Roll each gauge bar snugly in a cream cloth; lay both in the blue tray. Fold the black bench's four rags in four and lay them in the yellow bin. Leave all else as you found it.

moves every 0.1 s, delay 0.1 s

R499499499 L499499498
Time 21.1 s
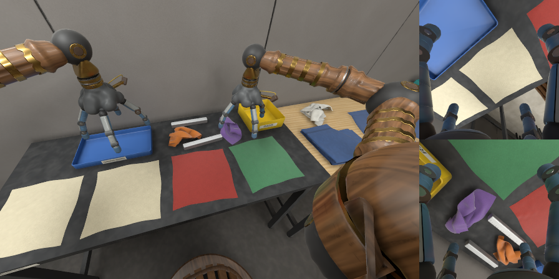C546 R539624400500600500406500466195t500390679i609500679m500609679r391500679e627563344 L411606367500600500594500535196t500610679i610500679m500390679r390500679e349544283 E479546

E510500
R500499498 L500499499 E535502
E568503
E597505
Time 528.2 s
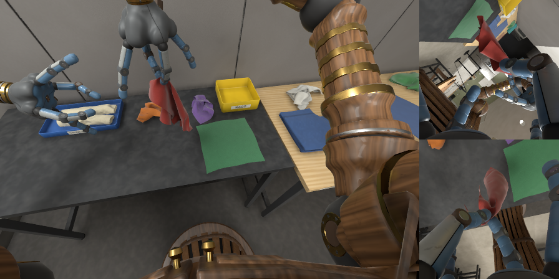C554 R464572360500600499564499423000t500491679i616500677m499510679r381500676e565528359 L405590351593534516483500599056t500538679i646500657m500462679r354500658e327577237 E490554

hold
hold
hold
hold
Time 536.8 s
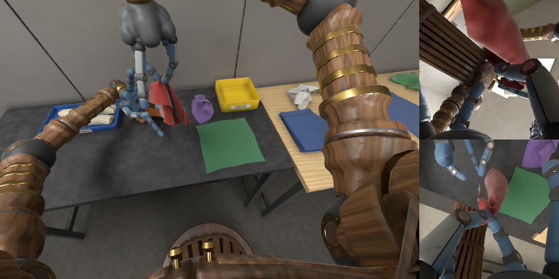C554 R463572359500600499598500482000t500491679i616500677m499510679r381500676e564530359 L445610363573485433568500574032t500526679i646500658m500475679r354500657e367606310 E490554

L511496490
L512496490
L512497490
L511497491500500500500
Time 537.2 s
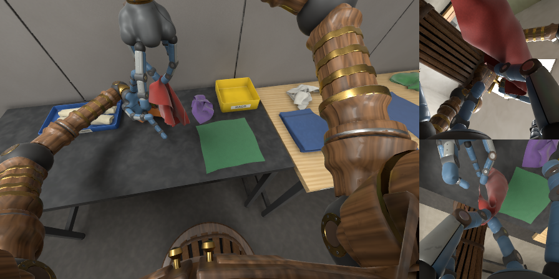C554 R463572359500600499598500482000t500491679i616500677m499510679r381500676e564530359 L450608359573485433568500574032t500526679i646500658m500475679r354500657e365608307 E490554

L508497492
L506498494
L505499496
hold
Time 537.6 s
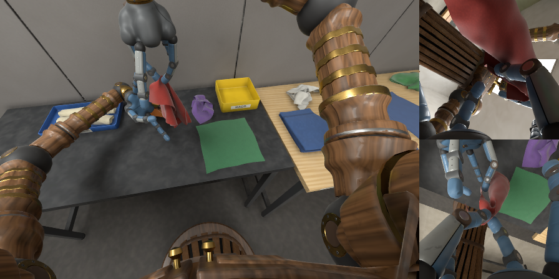C554 R463572359500600499598500482000t500491679i616500677m499510679r381500676e564530359 L453608356573484433568500574032t500526679i646500658m500475679r354500657e364609306 E490554

hold
hold
hold
hold
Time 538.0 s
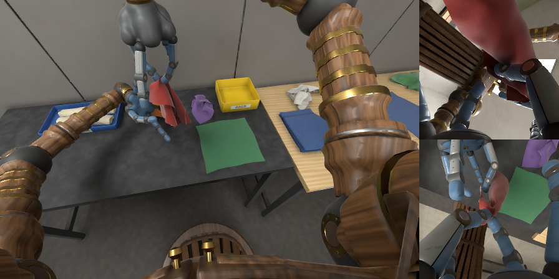C554 R463572359500600499598500482000t500491679i616500677m499510679r381500676e564530359 L453608356573484433568500574032t500526679i646500658m500475679r354500657e364609306 E490554

hold
hold
hold
hold
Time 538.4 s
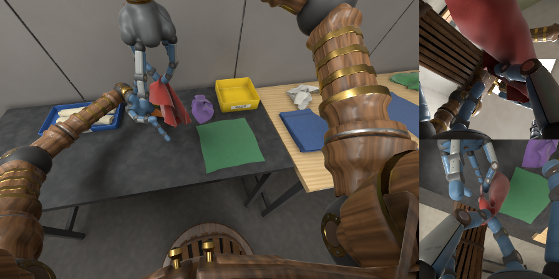C554 R463572359500600499598500482000t500491679i616500677m499510679r381500676e564530359 L453608356573484433568500574032t500526679i646500658m500475679r354500657e364609306 E490554

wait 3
Lt500498500m500502500
Lt500494500m500505500
Lm500506500
Lt500494500m500506500
Lt500494500m500506500
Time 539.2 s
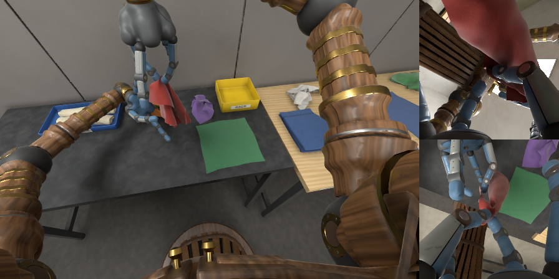C554 R463572359500600499598500482000t500491679i616500677m499510679r381500676e564530359 L453608356573484433568500574022t500521679i646500658m500480679r354500657e364609306 E490554

Lt500494500m500506500
Lt500494499m500506499
Lt500494499m500507499
Lt500495500m500506500
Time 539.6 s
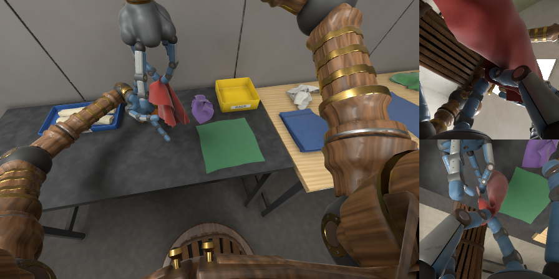C554 R463572359500600499598500482000t500491679i616500677m499510679r381500676e564530359 L454608356573484433568500574007t500513679i646500658m500486679r354500657e364609306 E490554

Lt500496500m500505500
Lt500496500m500507501
Lt500494500m500508501
Lt500493499m500509499
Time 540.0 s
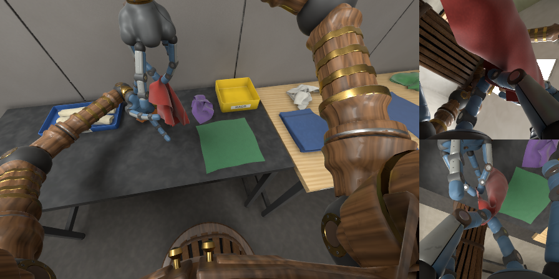C554 R463572359500600499598500482000t500491679i616500677m499510679r381500676e564530359 L454608356573484433568500574000t500510680i646500658m499490682r354500657e364609306 E490554

Lt500492499m501508497
Lt500490494i498500502m501516492r503500502
Lt500485491i493500506m501524488r507500506
Lt500483489i492500506m501529484r508500506
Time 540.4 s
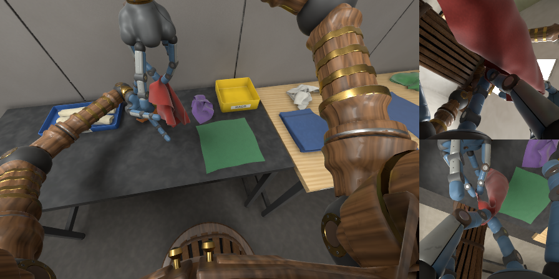C554 R463572359500600499598500482000t500491679i616500677m499510679r381500676e564530359 L454608356573484433568500574000t500509682i645500658m499490684r356500659e364609306 E490554

Li492500506r508500506
Li492500506r508500506
Li492500505r508500505
Li492500505r508500505
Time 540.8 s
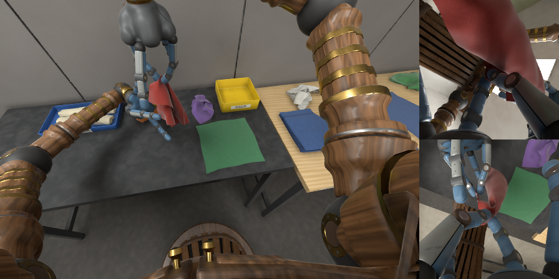C554 R463572359500600499598500482000t500491679i616500677m499510679r381500676e564530359 L454608356573484433568500574000t500509681i633500667m499491683r367500667e364609306 E490554

Li492500505r508500505
Li492500505r508500505
Li491500505r508500504
Li491500504r508500504
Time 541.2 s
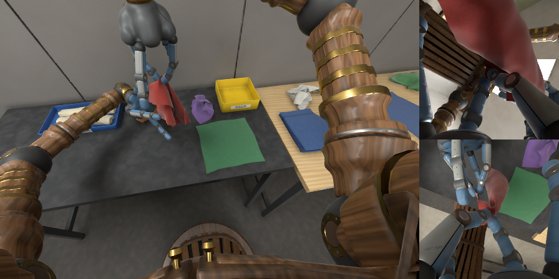C554 R463572359500600499598500482000t500491679i616500677m499510679r381500676e564530359 L454608356573484433568500574000t500509681i624500673m499491683r376500673e364609306 E490554

Li493500504r507500504
Lr505500503
hold
hold
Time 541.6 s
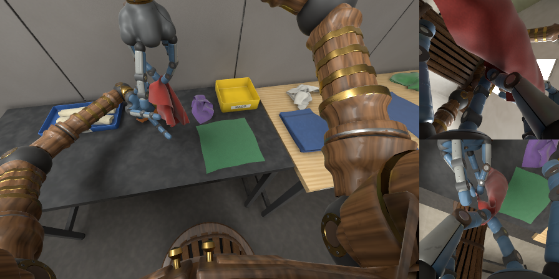C554 R463572359500600499598500482000t500491679i616500677m499510679r381500676e564530359 L454608356573484433568500574000t500509681i617500677m499491683r383500677e364609306 E490554

Li499500500
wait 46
Rt500511494
Rt500504496i507500496m501492494r493500496
Rt500490499i519500489m501507498r481500488
Rt500485499i522500486m501518500r481500488
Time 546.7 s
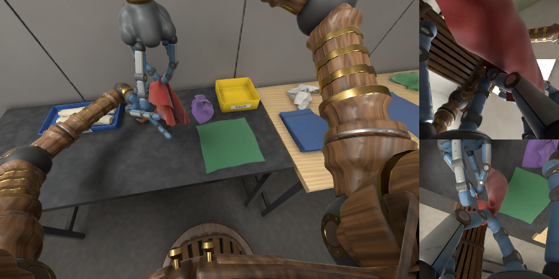C554 R463572359500600499598500482000t500491679i617500676m499510679r380500676e564530359 L454608356573484433568500574000t500509681i615500677m499491683r384500677e364609306 E490554

Rt500480501i517500489m500521501r484500489
Ri512500491m500515502r488500490
Ri508500494
Rt500499500i506500495
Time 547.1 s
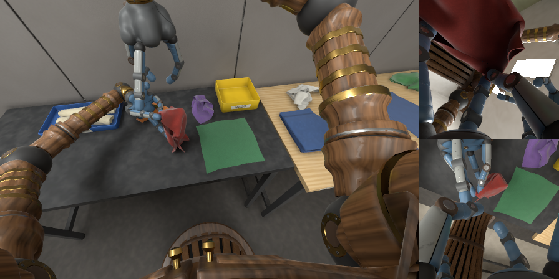C554 R463572359500600499598500482039t500471679i641500661m500529679r357500660e564530359 L454608356573484433568500574000t500508681i615500677m499491683r384500677e364609306 E490554

hold
R502499499
hold
hold
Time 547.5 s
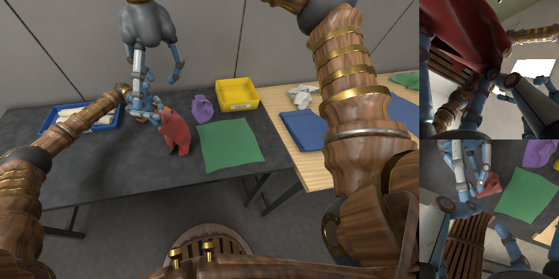C554 R463572359500600499598500482040t500470679i646500657m500530679r354500657e564530359 L454608356573484433568500574000t500508681i615500677m499491683r384500677e364609306 E490554

R501498499
hold
hold
hold
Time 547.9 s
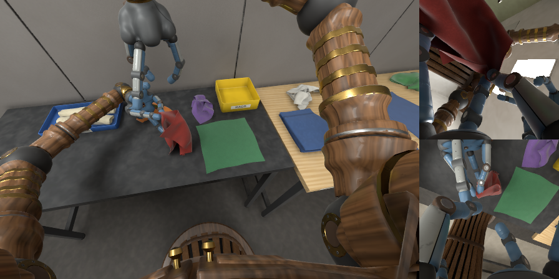C554 R463571359500600499598500482040t500470679i646500657m500530679r354500657e564530359 L453608356573484433568500574000t500508681i615500677m499491683r384500677e364609306 E490554

hold
hold
hold
hold
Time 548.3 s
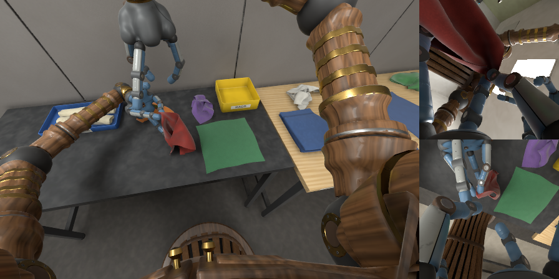C554 R463571359500600499598500482040t500470679i646500657m500530679r354500657e564530359 L454608356573484433568500574000t500508681i615500677m499491683r384500677e364609306 E490554

hold
hold
hold
R506495500501502500500 L499498499501499502500
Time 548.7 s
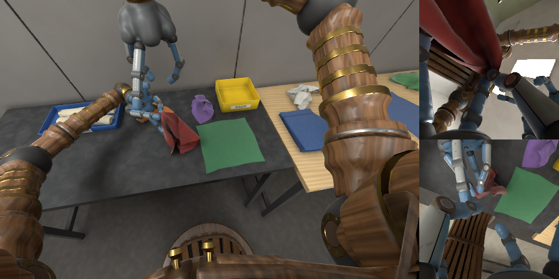C554 R463571359500600499598500482040t500470679i646500657m500530679r354500657e564530359 L454608356573484433568500574000t500508681i615500677m499491683r384500677e364609306 E490554

R511491502501503500500 L496496499503498503500
R517487504500505500500 L492494499504497505500
R521484506500507500500e515492496 L490494499505496507500
R524483506500508500500e518489494 L489493499506496507500
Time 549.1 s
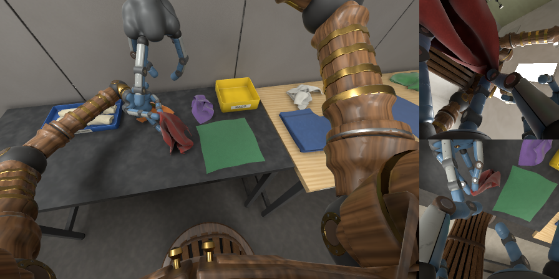C554 R467568360500600500597500477040t500470679i646500657m500530679r354500657e567528358 L451607356575490435566500576000t500508681i615500677m499491683r384500677e361606304 E490554

R526484506499508500500e520494495 L488492499506495507500
R525489506498509501500e521501497 L489490499506495508500
R522495505497511503500e523506498 L491489499506495508500
R519500504496512505500e526510498 L493488499505494509500
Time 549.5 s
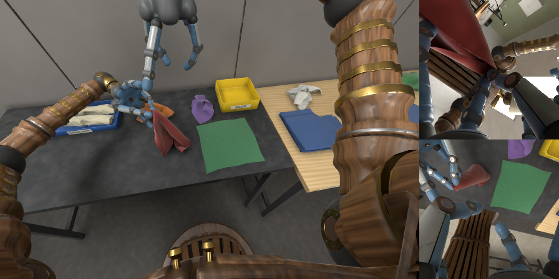C554 R478562364499600499594501465040t500470679i646500657m500530679r354500657e577525356 L446604356580504440560501580000t500508681i615500677m499491683r384500677e354599300 E490554

R518502503495512507500e527513498 L494486499504494509500
R518504502495511507500e528516498 L495484497504494508500
R519505503495511507500e528517497 L496482497504494508500
R518507502495512507500 L497482498504493509500
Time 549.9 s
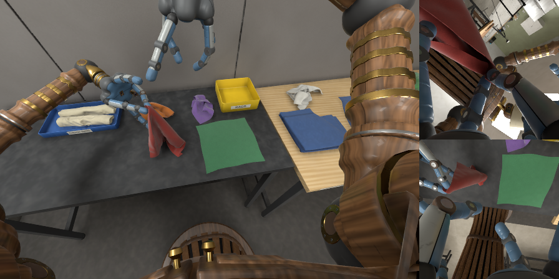C554 R485563365488599493585507448040t500470679i646500657m500530679r354500657e589530354 L443599356583519448552502585000t500508681i615500677m499491683r384500677e347589294 E490554

R518507502494512507500 L498482498504493509500
R518507502494512507500 L497482498503494508500e490472490
R518507502495512507500 L497482498503494508500
R518507502495512507500 L497482497504494508500
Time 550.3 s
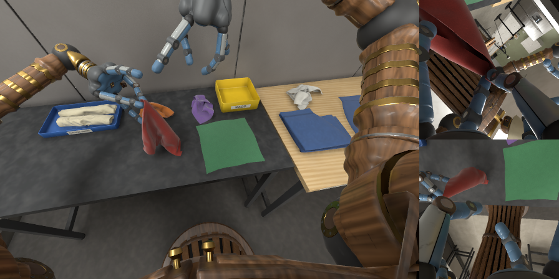C554 R493567367474596488571511431040t500470679i646500657m500530679r354500657e606540351 L441591356585534459542504591000t500508681i615500677m499491683r384500677e340574288 E490554

R518507502495512507500e527520490 L497483497504493508500
R518507502495511507500e528519488 L497482498504493508500
R517507502495511507500 L497482497504494509500
R517507501495512507500 L497483497503494509500
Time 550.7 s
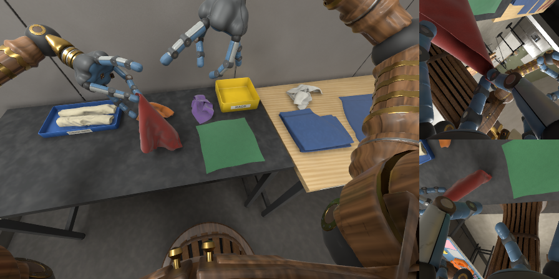C554 R499569368463592487558512419040t500470679i646500657m500530679r354500657e615546347 L439585356583546469534503594000t500508681i615500677m499491683r384500677e337565283 E490554

R517508501495512507500 L498482498503494508500
R516508501495512507500 L499482498504494508500
R514509501495511507500e522522485 L499483498504493508500
R513512500495510508500e521525484 L500483497503493508500
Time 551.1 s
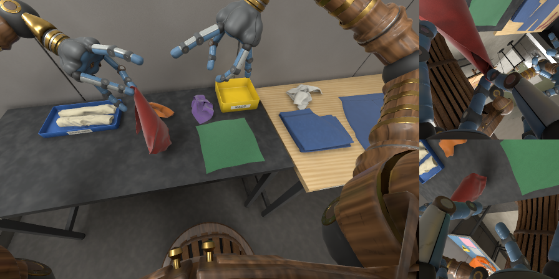C554 R505573369451587488541511409040t500470679i646500657m500530679r354500657e627556340 L438578356579558479524502597000t500508681i615500677m499491683r384500677e336552278 E490554

R512514500495509509500e520531484 L500482497502494508500
R511517500495506511500e518542483 L501483498501494509500
R511521501495503513500e513550483 L502483498500493509500
R509524499495502514500e510555481 L503483498500493509500
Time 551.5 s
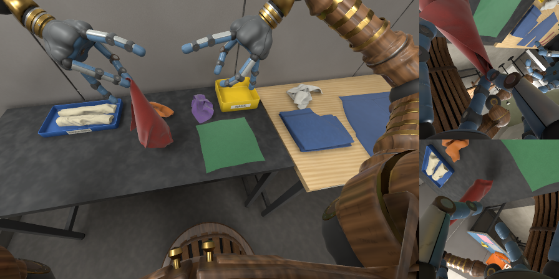C554 R510578369438578489527508404040t500470679i646500657m500530679r354500657e636569332 L437570356572569489514501599000t500508681i615500677m499491683r384500677e336538273 E490554

R506526498495502514500e506556480 L502484498500493509500
R504527498495502514500e503556479 L502483498501493508500e508477499
R503527497495501514500e500555477 L503483498501494508500e506487503
R503527497495501513500e497554475 L503484498500494509500e507490506
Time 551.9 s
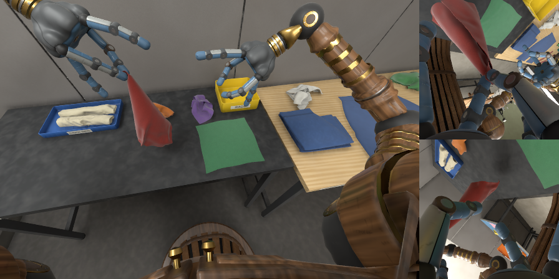C554 R512590369423562486523506403040t500470679i646500657m500530679r354500657e639595322 L438564356563578497503502600000t500508681i615500677m499491683r384500677e339524270 E490554

R504527498495502513500e493553473 L503484499500493509500e508490508
R504526498495502514500e490552471 L504483498500493509500e507491508
R503526497495502513500e487549472 L504484498500494508500e508491509
R502523497496502511500e487541476 L503486498500494507500e508491508
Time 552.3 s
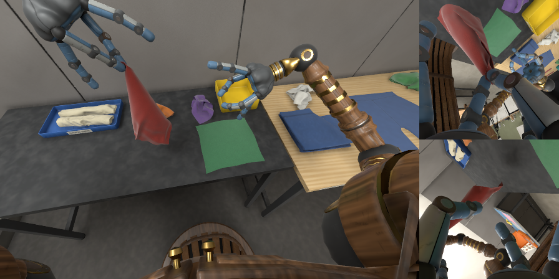C554 R513603368410540484519502402040t500470679i646500657m500530679r354500657e635624306 L439556355550587503491501600000t500508681i615500677m499491683r384500677e343518272 E490554

R502518498497501509500e488531480 L502488498500495506500e507492508
R501513499498501506500 L502491499500497504500e505496508
R501509499498501504500 L501495499500498503500e504499508
R500504498499500502500 Le502502506
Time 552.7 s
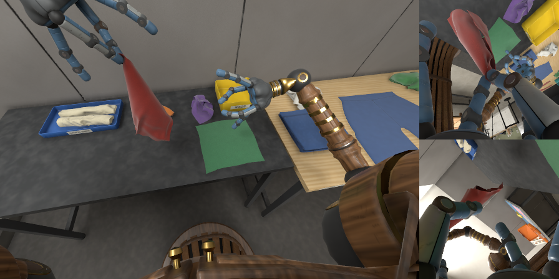C554 R514610368405528484517501401040t500470679i646500657m500530679r354500657e632634300 L440552356543590506485501599000t500508681i615500677m499491683r384500677e345516274 E490554

L500498498
R500499499
hold
hold
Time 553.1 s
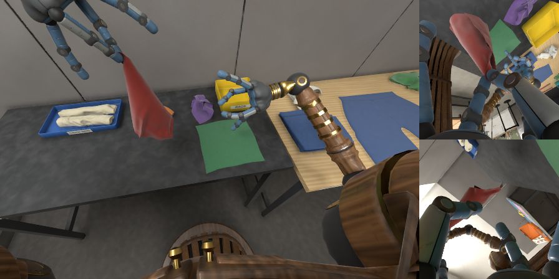C554 R514611368405526484517500401040t500470679i646500657m500530679r354500657e631636299 L440551356542591507484500599000t500508681i615500677m499491683r384500677e345516274 E490554

L500500499
hold
R499500499 L499500498
L499500498
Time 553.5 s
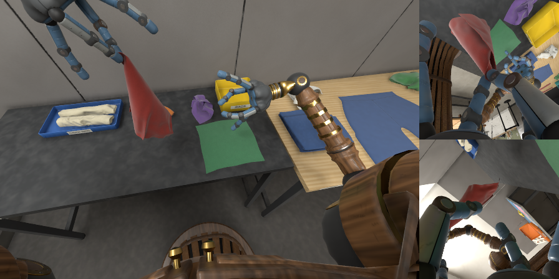C554 R514611368405526484517500401040t500470679i646500657m500530679r354500657e631636299 L440552356542591507484500599000t500508681i615500677m499491683r384500677e345516274 E490554

hold
R500499499
hold
hold
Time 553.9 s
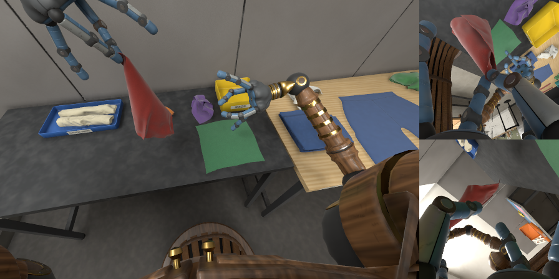C554 R514611368405526484517500401040t500470679i646500657m500530679r354500657e631636299 L440552356542591507484500599000t500508681i615500677m499491683r384500677e345516274 E490554

R500499499
hold
hold
hold
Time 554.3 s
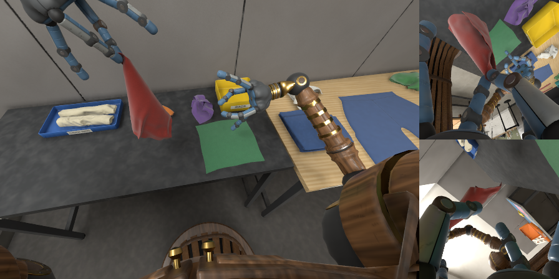C554 R514611368405526484517500401040t500470679i646500657m500530679r354500657e631636299 L440552356542591507484500599000t500508681i615500677m499491683r384500677e345516274 E490554

hold
hold
hold
hold
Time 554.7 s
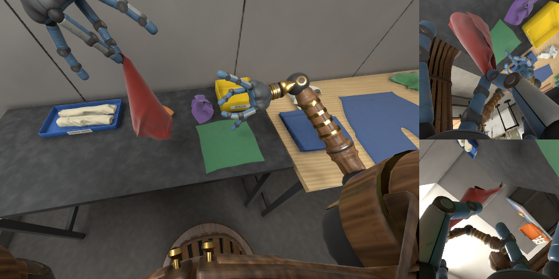C554 R514611368405526484517500401040t500470679i646500657m500530679r354500657e631636299 L440552356542591507484500599000t500508681i615500677m499491683r384500677e345516274 E490554

hold
hold
hold
hold
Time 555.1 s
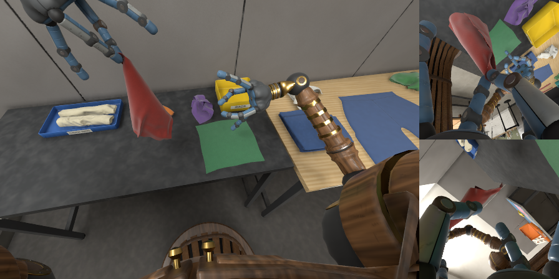C554 R514611368405526484517500401040t500470679i646500657m500530679r354500657e631636299 L440552356542591507484500599000t500508681i615500677m499491683r384500677e345516274 E490554

hold
hold
hold
hold
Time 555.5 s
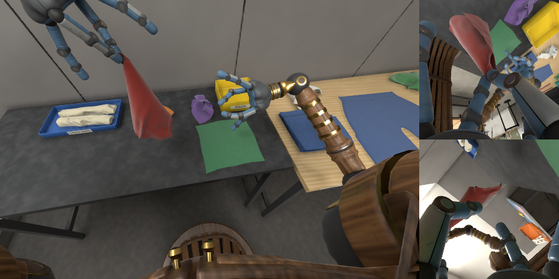C554 R514611368405526484517500401040t500470679i646500657m500530679r354500657e631636299 L440552356542591507484500599000t500508681i615500677m499491683r384500677e345516274 E490554

hold
hold
hold
hold
hold
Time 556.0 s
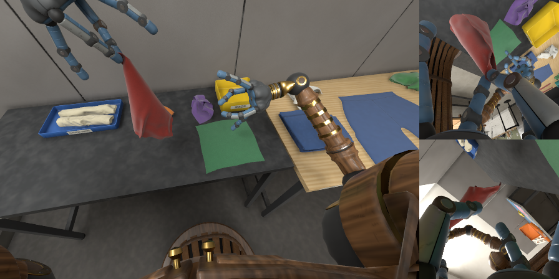C554 R514611368405526484517500401040t500470679i646500657m500530679r354500657e631636299 L440552356542591507484500599000t500508681i615500677m499491683r384500677e345516274 E490554

hold
hold
hold
hold
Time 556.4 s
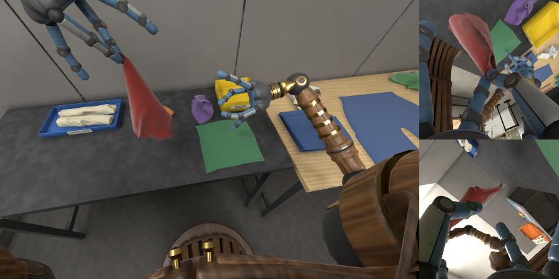C554 R514611368405526484517500401040t500470679i646500657m500530679r354500657e631636299 L440552356542591507484500599000t500508681i615500677m499491683r384500677e345516274 E490554

hold
hold
hold
hold
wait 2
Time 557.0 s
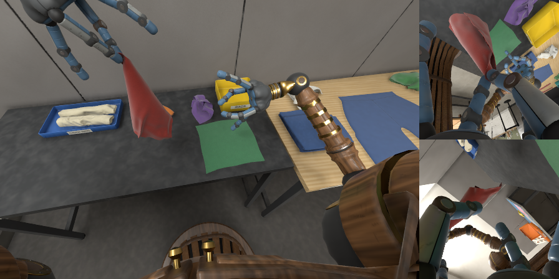C554 R514611368405526484517500401040t500470679i646500657m500530679r354500657e631636299 L440552356542591507484500599000t500508681i615500677m499491683r384500677e345516274 E490554

hold
hold
hold
hold
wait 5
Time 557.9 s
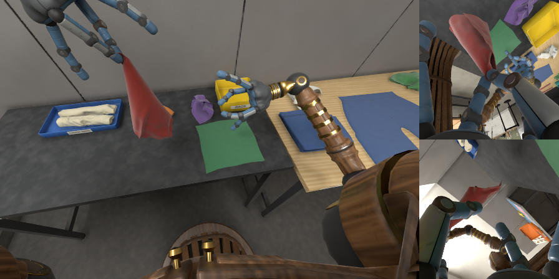C554 R514611368405526484517500401040t500470679i646500657m500530679r354500657e631636299 L440552356542591507484500599000t500508681i615500677m499491683r384500677e345516274 E490554

hold
hold
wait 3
L500499499502503501500e499508507
L500499499503506501500e497516512
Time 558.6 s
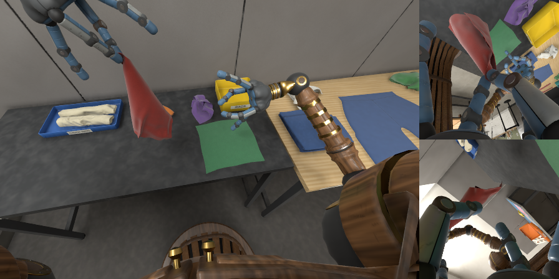C554 R514611368405526484517500401040t500470679i646500657m500530679r354500657e631636299 L440552356542591507484500599000t500508681i615500677m499491683r384500677e345517275 E490554

L500500499504509501500e497521516
L501500499505512501500
L501500499506514501500
L501499498507515501500
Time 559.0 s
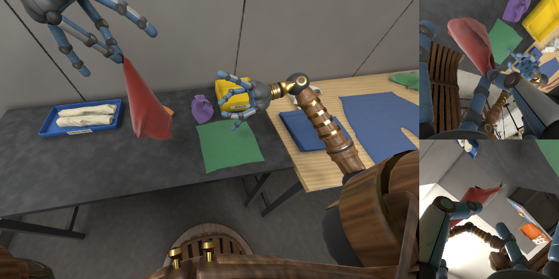C554 R514611368405526484517500401040t500470679i646500657m500530679r354500657e631636299 L440552356541591507497494600000t500508681i615500677m499491683r384500677e344523279 E490554

L501499498507515501500t500484490
L500500499507515501500
L500500499507515501500
L501499499507515501500
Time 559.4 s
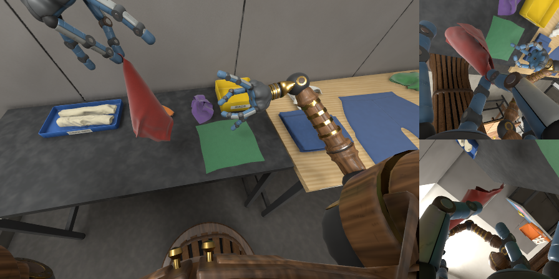C554 R514611368405526484517500401040t500470679i646500657m500530679r354500657e631636299 L440552356542591507524482595000t500508681i615500677m499491683r384500677e343530283 E490554

L501499499507516502500
L501499498507516502500e501505506
L501499498507515501500
L500499499507515501500
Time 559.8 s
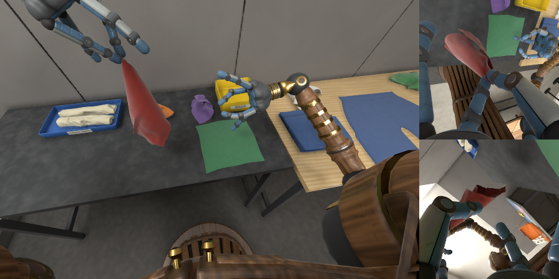C554 R514611368405526484517500401040t500470679i646500657m500530679r354500657e631636299 L440552356541591506544474586000t500508681i615500677m499491683r384500677e343532285 E490554

L500500499507515501500
L501500499507515501500
L501500499507515501500
L500499499507515501500
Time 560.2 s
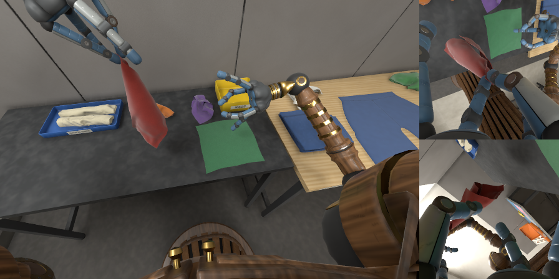C554 R514611368405526484517500401040t500470679i646500657m500530679r354500657e631636299 L441552356542591507565465568000t500508681i615500677m498491683r384500677e344538289 E490554

L501499498507515501500
L501499498507515502500
L500499499507515502500
L500499499507515501500
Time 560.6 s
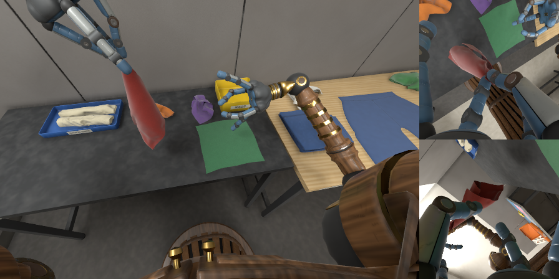C554 R514611368405526484517500401040t500470679i646500657m500530679r354500657e631636299 L441552356541591507578461549000t500508681i615500677m498491683r384500677e344541291 E490554

L501500499507515501500
L501500499507515501500
L501499499507515501500
L501499498507515501500
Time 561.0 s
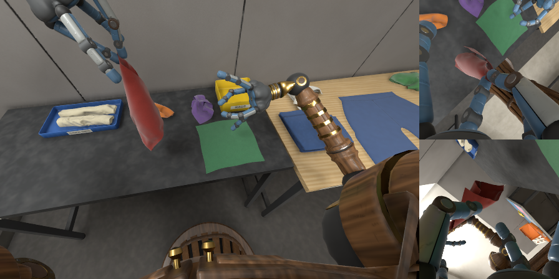C554 R514611368405526484517500401040t500470679i646500657m500530679r354500657e631636299 L441552356542591507588458522000t500508681i615500677m498491683r384500677e345546295 E490554

L500499498507515502500e502501503
L500499499507515502500e502498502
L501499499506515501500
L501500499506515501500e501501502
